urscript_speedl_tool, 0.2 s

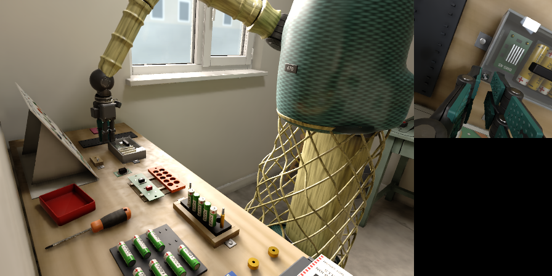R -385 425 989, -1 100 0, 73 1 -68, 17. Base. Camera 484, 2 38 93, 100 -6 0

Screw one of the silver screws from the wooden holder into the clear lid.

speedl(in_tool([0.006, 0.031, -0.003, -0.01, 0.00, -2.24]), a=5)
rq_move(217)
set_base([0.000, 0.000, 0.00])
